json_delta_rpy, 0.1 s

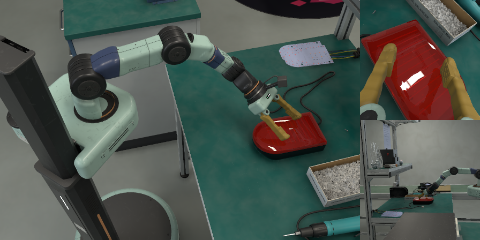R 345 -435 72, 0 -83 -55, -100 0 0, 70. Camera -340 -560 908, 51 37 -78, 54 -84 -4

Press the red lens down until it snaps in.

{"arm": {"position": {"x": -2.2, "y": 12.6, "z": 16.3}, "grip": 1.00}}
